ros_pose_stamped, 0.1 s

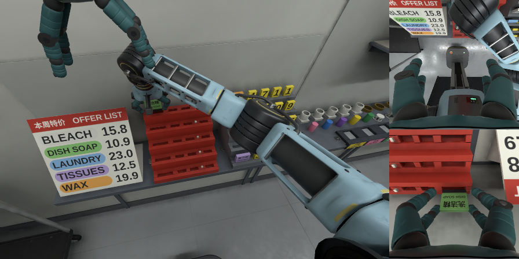R 612 37 1057, 39 0 -92, 0 100 0, 63, tips 19 -39 131, 19 39 131, -19 35 131, -19 -34 131. L 418 70 1319, 0 0 -100, 0 -100 0, 112, tips 19 66 131, 19 -66 131, -19 -66 131, -19 66 131. Base. Head -11 49. Camera 131 -15 1450, 65 -13 -75, -20 -98 0
right_pose: {position: {x: 0.6122, y: 0.0374, z: 1.0572}, orientation: {x: -0.002, y: 0.980, z: -0.001, w: 0.199}}
right_gripper: {position: 0.0625}
right_thumb: {thumb_x: 0.0186, thumb_y: -0.0395, thumb_z: 0.1309}
right_index: {index_x: 0.0186, index_y: 0.0392, index_z: 0.1312}
right_middle: {middle_x: -0.0186, middle_y: 0.0347, middle_z: 0.1313}
right_ring: {ring_x: -0.0186, ring_y: -0.0344, ring_z: 0.1313}
left_pose: {position: {x: 0.4181, y: 0.0696, z: 1.3193}, orientation: {x: 1.000, y: 0.001, z: 0.000, w: 0.000}}
left_gripper: {position: 0.1117}
left_thumb: {thumb_x: 0.0186, thumb_y: 0.0661, thumb_z: 0.1310}
left_index: {index_x: 0.0186, index_y: -0.0661, index_z: 0.1310}
left_middle: {middle_x: -0.0186, middle_y: -0.0661, middle_z: 0.1310}
left_ring: {ring_x: -0.0186, ring_y: 0.0661, ring_z: 0.1310}
base: {forward: 0.0000, left: 0.0000, turn_left: 0.000}
head: {pan: -0.201, tilt: 0.849}

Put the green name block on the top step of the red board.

right_pose: {position: {x: 0.6120, y: 0.0359, z: 1.0573}, orientation: {x: -0.002, y: 0.980, z: 0.000, w: 0.199}}
right_gripper: {position: 0.0630}
right_thumb: {thumb_x: 0.0186, thumb_y: -0.0400, thumb_z: 0.1308}
right_index: {index_x: 0.0186, index_y: 0.0395, index_z: 0.1312}
right_middle: {middle_x: -0.0186, middle_y: 0.0201, middle_z: 0.1293}
right_ring: {ring_x: -0.0186, ring_y: -0.0197, ring_z: 0.1292}
left_pose: {position: {x: 0.4181, y: 0.0693, z: 1.3194}, orientation: {x: 1.000, y: 0.001, z: 0.000, w: 0.000}}
base: {forward: 0.0000, left: -0.0001, turn_left: 0.000}
head: {pan: -0.200, tilt: 0.847}
